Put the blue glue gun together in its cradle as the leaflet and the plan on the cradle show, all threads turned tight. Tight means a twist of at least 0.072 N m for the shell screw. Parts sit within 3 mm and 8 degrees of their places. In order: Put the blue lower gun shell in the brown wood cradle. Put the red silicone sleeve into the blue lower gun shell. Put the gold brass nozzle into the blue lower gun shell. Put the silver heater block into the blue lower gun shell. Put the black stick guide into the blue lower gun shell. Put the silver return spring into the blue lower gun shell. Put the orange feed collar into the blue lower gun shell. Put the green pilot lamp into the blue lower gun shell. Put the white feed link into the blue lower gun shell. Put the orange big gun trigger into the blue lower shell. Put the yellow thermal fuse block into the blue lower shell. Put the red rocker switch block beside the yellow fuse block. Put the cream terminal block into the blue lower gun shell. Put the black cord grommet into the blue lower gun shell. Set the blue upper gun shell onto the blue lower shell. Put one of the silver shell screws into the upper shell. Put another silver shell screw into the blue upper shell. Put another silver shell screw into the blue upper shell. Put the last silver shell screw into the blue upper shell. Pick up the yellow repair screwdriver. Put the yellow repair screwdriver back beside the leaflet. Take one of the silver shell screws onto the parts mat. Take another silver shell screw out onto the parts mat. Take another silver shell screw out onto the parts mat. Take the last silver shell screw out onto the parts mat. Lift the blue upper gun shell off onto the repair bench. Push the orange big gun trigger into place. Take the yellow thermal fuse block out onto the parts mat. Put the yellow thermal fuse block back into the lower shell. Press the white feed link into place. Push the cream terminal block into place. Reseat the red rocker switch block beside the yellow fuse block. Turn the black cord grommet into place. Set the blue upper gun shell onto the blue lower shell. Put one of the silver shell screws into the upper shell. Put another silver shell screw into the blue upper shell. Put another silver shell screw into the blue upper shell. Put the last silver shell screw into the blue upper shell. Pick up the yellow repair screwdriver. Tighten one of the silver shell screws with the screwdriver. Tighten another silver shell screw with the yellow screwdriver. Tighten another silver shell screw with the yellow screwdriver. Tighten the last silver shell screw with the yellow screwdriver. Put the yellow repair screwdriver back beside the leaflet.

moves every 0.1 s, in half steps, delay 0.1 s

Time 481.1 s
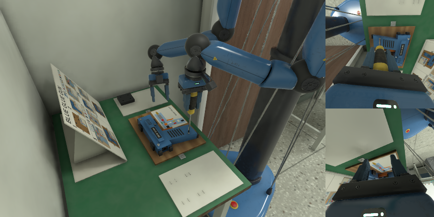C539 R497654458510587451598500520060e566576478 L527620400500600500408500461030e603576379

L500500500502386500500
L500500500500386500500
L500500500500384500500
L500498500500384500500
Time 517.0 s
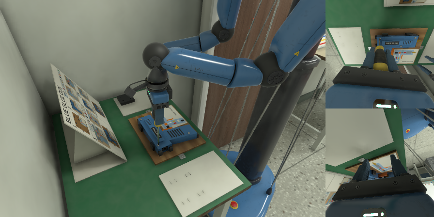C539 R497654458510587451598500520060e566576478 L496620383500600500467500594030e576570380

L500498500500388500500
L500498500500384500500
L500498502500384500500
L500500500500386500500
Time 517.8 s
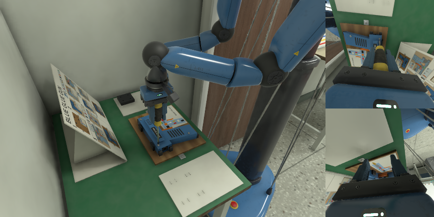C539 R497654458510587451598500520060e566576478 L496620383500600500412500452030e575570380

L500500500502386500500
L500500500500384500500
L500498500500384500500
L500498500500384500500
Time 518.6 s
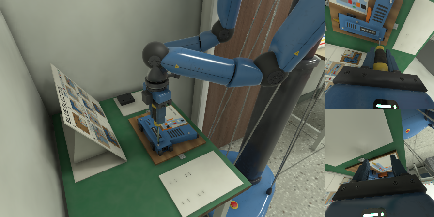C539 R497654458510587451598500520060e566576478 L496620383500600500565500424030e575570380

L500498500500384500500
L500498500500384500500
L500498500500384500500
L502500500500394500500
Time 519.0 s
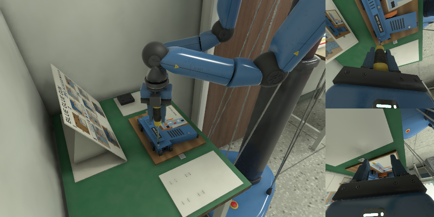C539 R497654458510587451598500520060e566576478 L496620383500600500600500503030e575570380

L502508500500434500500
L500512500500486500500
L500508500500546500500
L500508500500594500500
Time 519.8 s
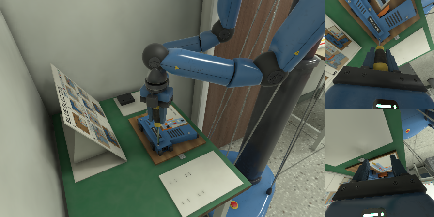C539 R497654458510587451598500520060e566576478 L496621383500600500588500453030e575570380

L500506500500616500500
L500506500500616500500
L500506500500618500500
L500506500500618500500
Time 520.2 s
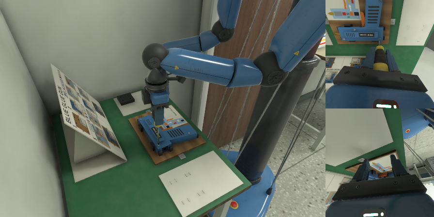C539 R497654458510587451598500520060e566576478 L496621383500600500520500402030e575570380

L500506500500618500500
L500506500500618500500
L500506500500616500500
L502506500500616500500
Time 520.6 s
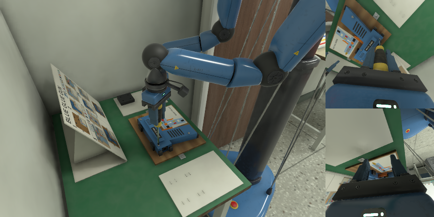C539 R497654458510587451598500520060e566576478 L496621383500600500436500423030e575570380

L502506500500618500500
L500506500500618500500
L500506500500618500500
L500506500500618500500
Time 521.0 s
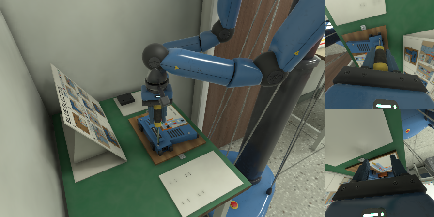C539 R497654458510587451598500520060e566576478 L496621383500600500400500501030e575570380

L500506498500618500500
L500506498500616500500
L500506500500616500500
L500504500500608502500
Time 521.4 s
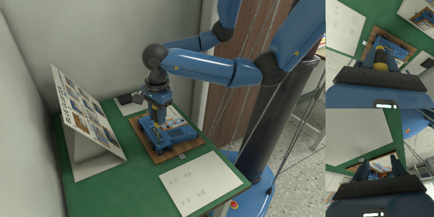C539 R497654458510587451598500520060e566576478 L496621383500600500438500578030e575570380

L502504500500568502500
L500504498500526500500
hold
hold
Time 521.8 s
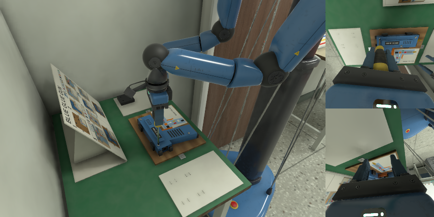C539 R497654458510587451598500520060e566576478 L496621383500600500475500597030e575570380

L500498500
L500490500500492500500
L500490500500450500500
L500494500500408500500
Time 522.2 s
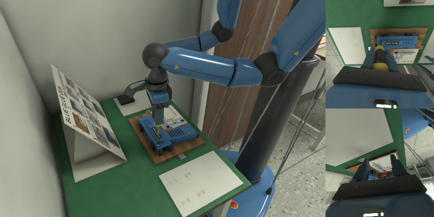C539 R497654458510587451598500520060e566576478 L496620383500600500467500594030e575570380

L502498500500390500500
L500498500500386500500
L500500500500384500500
L500500500500384500500
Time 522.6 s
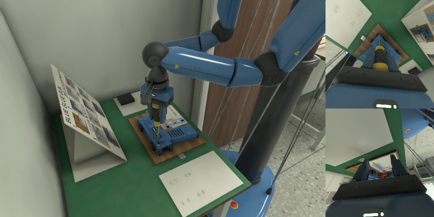C539 R497654458510587451598500520060e566576478 L496620383500600500408500538030e575570380

L500500502500384500500
L500498502500384500500
L500498500500386500500
L500500500500386500500
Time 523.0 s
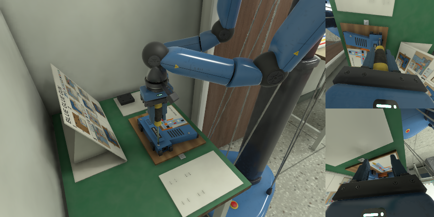C539 R497654458510587451598500520060e566576478 L496620383500600500412500452030e575570380

L500500500500384500500
L500498500500384500500
L500498500502386500500
L500500500502384500500
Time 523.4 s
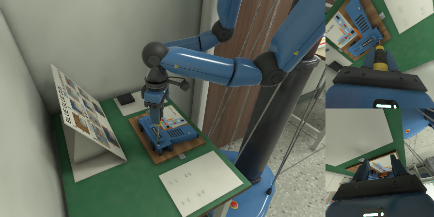C539 R497654458510587451598500520060e566576478 L496620383500600500482500402030e575570380

L502500500500384500500
L500498500500384500500
L500498500500384500500
L500500500500386500500
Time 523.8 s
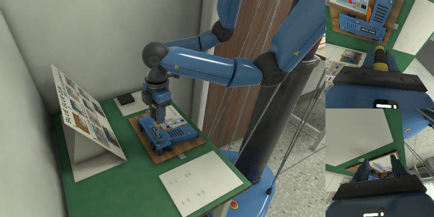C539 R497654458510587451598500520060e566576478 L496620383500600500565500424030e575570380

L500500500500386500500
L502498500500384500500
L502498500500384500500
L500500500500394500500
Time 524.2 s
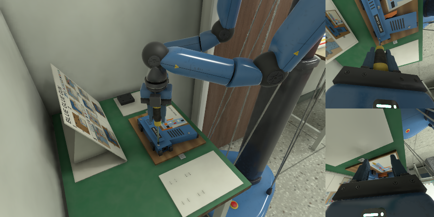C539 R497654458510587451598500520060e566576478 L496620383500600500600500502030e575570380

L500508500500434500500
L500512500500484500500
L500508500500546500500
L500508500500594502500
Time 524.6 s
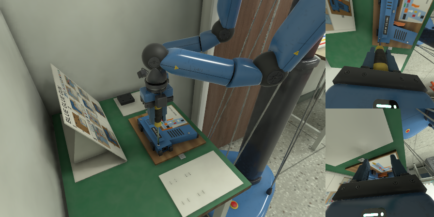C539 R497654458510587451598500520060e566576478 L496621383500600500594500535030e575570380

L500506500500612500500
L500506500500616500500
L500506500500618500500
L500506500500618500500
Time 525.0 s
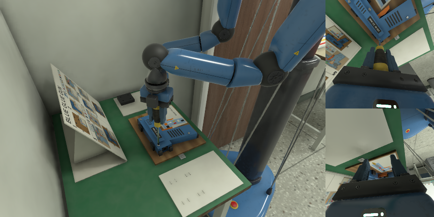C539 R497654458510587451598500520060e566576478 L496621383500600500588500453030e575570380

L500506500500618500500
L500506500500618500500
L500506500500616500500
L500506500500616500500
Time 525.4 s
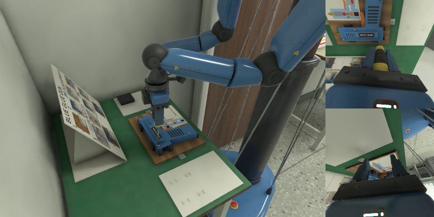C539 R497654458510587451598500520060e566576478 L496621383500600500519500402030e575570380

L500506500500618500500
L500506500500618500500
L500506500502616500500
L502506500502618500500
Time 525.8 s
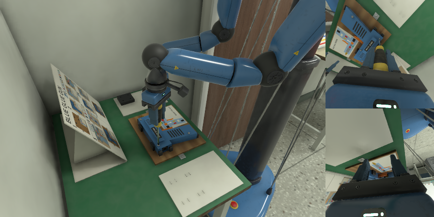C539 R497654458510587451598500520060e566576478 L496621383500600500436500423030e575570380

L502506500500618502500
L502506500500616502500
L500506500500618500500
L500506500500618500500
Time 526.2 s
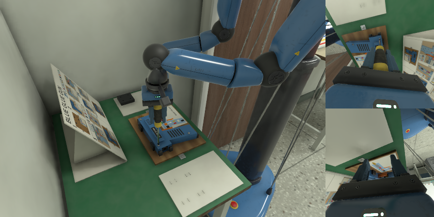C539 R497654458510587451598500520060e566576478 L496621383500600500400500501030e576570380

L500506500500618500500
L500506500500618500500
L500506500500616500500
L500506500500608500500
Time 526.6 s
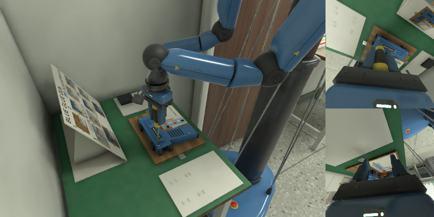C539 R497654458510587451598500520060e566576478 L496621383500600500438500578030e575570380

L500506500500568500500
L500504500500526500500
hold
hold
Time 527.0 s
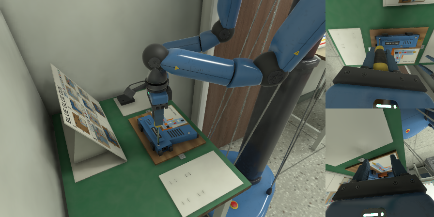C539 R497654458510587451598500520060e566576478 L496621383500600500475500597030e575570380

L502498498
L502492498502492500500
L500490500500450500500
L500494502500408500500
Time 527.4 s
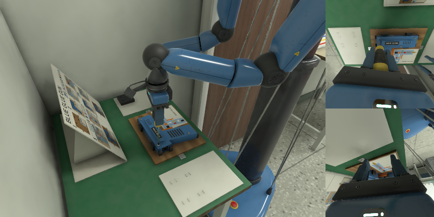C539 R497654458510587451598500520060e566576478 L496620383500600500467500594030e576570380

L500498502500390500500
L500498500500386500500
L500498500500384500500
L500500500500384500500
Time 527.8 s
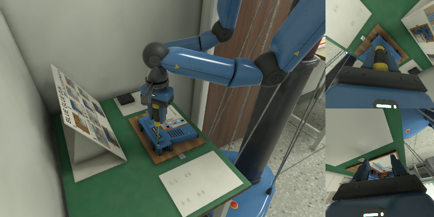C539 R497654458510587451598500520060e566576478 L496620383500600500408500538030e576570380

L500500500500384500500
L500498500500384500500
L500498500502386500500
L500500500502386500500
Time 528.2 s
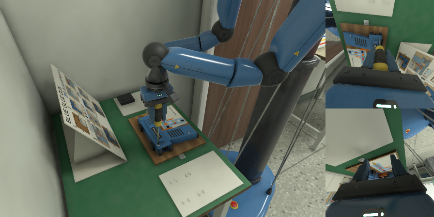C539 R497654458510587451598500520060e566576478 L496620383500600500412500452030e576570380

L500500500500384500500
L500498500500384500500
L500498500500386500500
L500500500500384500500
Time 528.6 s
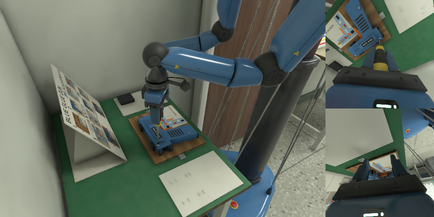C539 R497654458510587451598500520060e566576478 L496620383500600500482500402030e575570380

L500500500502384500500
L500498500502384500500
L500498500500384500500
L500500500500386500500
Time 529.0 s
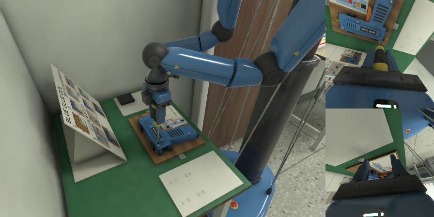C539 R497654458510587451598500520060e566576478 L496620383500600500565500424030e575570380

L502500500500386500500
L502498500500384500500
L500498500500384500500
L500500500500394500500
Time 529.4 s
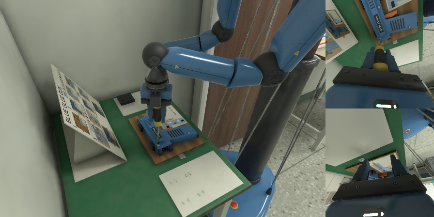C539 R497654458510587451598500520060e566576478 L496620383500600500600500502030e575570380

L500508500500434500500
L502512500
L502508500500496500500
hold
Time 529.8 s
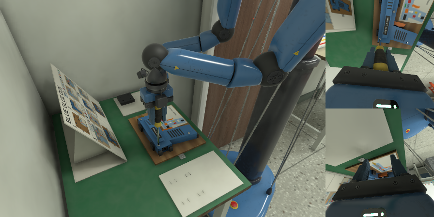C539 R497654458510587451598500520060e566576478 L496621383500600500591500542030e575570380

hold
hold
L500508500500548500500
L500508500500594500500
L500506500500608500500
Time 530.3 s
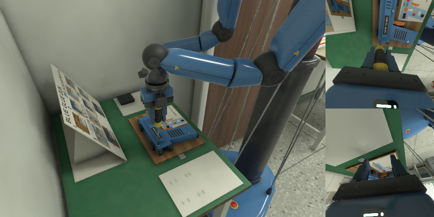C539 R497654458510587451598500520060e566576478 L496621383500600500596500529030e575570380

L500504500500610500500
L500504500500612500500
L500504500500612500500
L500504500500612500500
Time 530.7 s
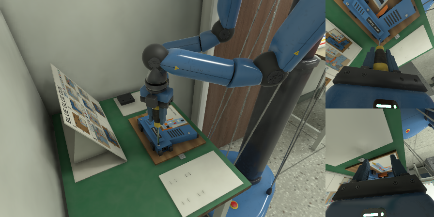C539 R497654458510587451598500520060e566576478 L496621383500600500586500449030e575570380

L500504500500612500500
L500504500500610500500
L500504500500610500500
L500504500500612500500
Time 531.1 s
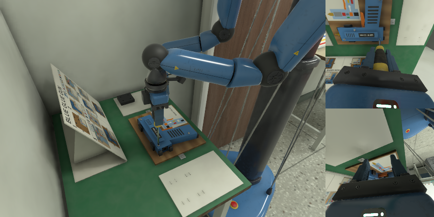C539 R497654458510587451598500520060e566576478 L496621383500600500520500402030e575570380

L500504500500606500500
L500504500500578502500
L500504500500550502500
L500504500500540500500
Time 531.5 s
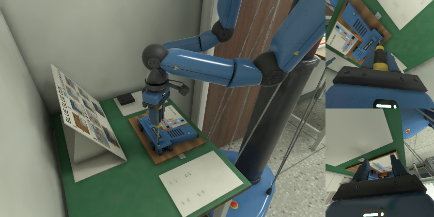C539 R497654458510587451598500520060e566576478 L496621383500600500449500414030e575570380

L500504500500538500500
L500504500500536500500
L500504500500536500500
L500504500500536500500
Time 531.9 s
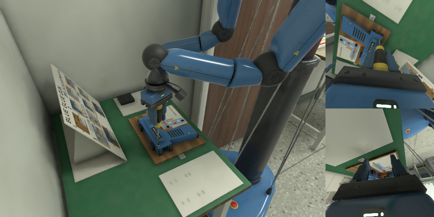C539 R497654458510587451598500520060e566576478 L496621383500600500427500432030e575570380

L502504500502536502500
L502504500502536502500
L500504500500536500500
L500504500500536500500
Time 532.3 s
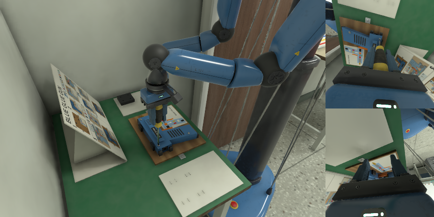C539 R497654458510587451598500520060e566576478 L496621383500600500412500453030e576570380

L500504500500536500500
L500504500500536500500
L500504500500536500500
L500504500500528500500
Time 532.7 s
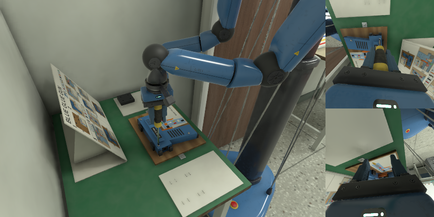C539 R497654458510587451598500520060e566576478 L496621383500600500402500478030e575570380

L500504500500518500500
L500504500500514500500
L500504500500514500500
L500504500500514500500
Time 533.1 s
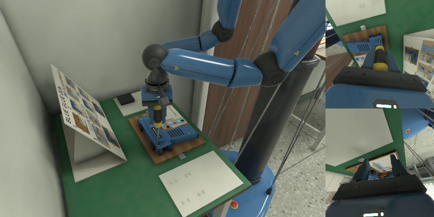C539 R497654458510587451598500520060e566576478 L496621383500600500400500493030e575570380

L500504500500514502500
L502504500500514502500
L500504500500514500500
L500504500500514500500
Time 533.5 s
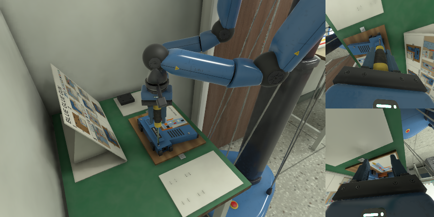C539 R497654458510587451598500520060e566576478 L496621383500600500400500502030e576570380

L500504500500514500500
L500500500500496500500
L500500500500492500500
hold
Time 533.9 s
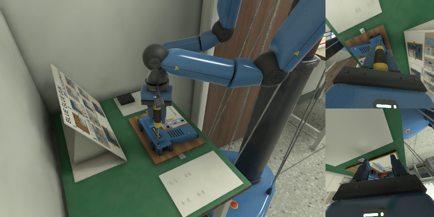C539 R497654458510587451598500520060e566576478 L496621383500600500400500505030e575570380

hold
hold
L500502500500516500500
L500504500500532500500
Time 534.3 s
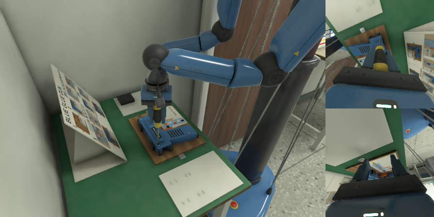C539 R497654458510587451598500520060e566576478 L496621383500600500400500506030e576570380

L500504500500536500500
L500504500500538500500
L500506500500538500500
L500506500500536500500
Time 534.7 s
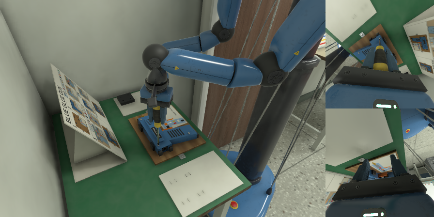C539 R497654458510587451598500520060e566576478 L496621383500600500405500532030e575570380

L500504500500524500500
hold
hold
L500504500500496500500
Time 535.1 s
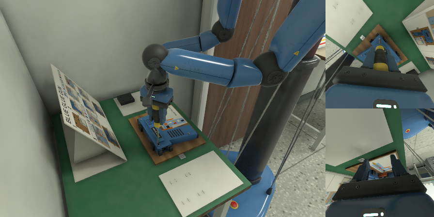C539 R497654458510587451598500520060e566576478 L496621383500600500410500543030e575570380

L500504500500488500500
L500498500500482500500
L500490500500480500500
L500490500500486500500
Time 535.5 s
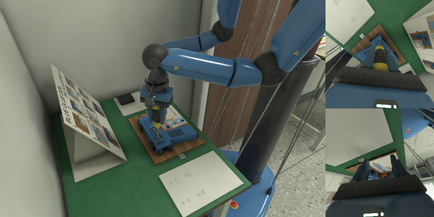C539 R497654458510587451598500520060e566576478 L496621383500600500406500534030e575570380

hold
hold
R498476492504510492466 L500478504502502504500
R492452484510520484500 L498462510504508510500
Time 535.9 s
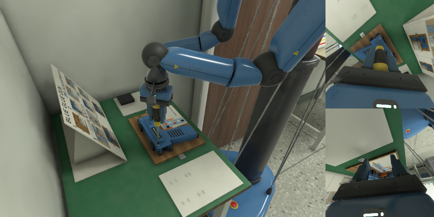C539 R497654458510587451598499518060e566576478 L496620384500600500405500530030e575570380

R488436480514526480500 L490470532512524526500
R488426476514532476500 L483488556520540546500
R488422474516534474500 L475500566527548556500
R488424472516534470500 L469504564527550558500
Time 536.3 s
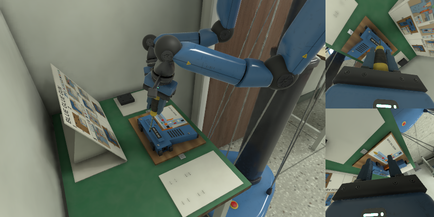C539 R495639453515590458598482495038e566576478 L493615392476596514417473549030e583573380

R484442466512540466500 L472506548520540546500
R482462460510548462500 L478506530514526530500
R480478458510550460500 L488504514508512516500
R480488458510550460500
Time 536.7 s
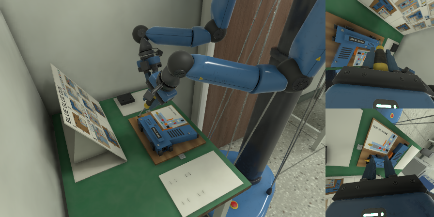C539 R491627445525588460583459462026e557575477 L487616402456583535444444561030e593575379

R482490460512550460500 L500500500
R484488460512550460500
R484488458514548460500
R482490458518546458500
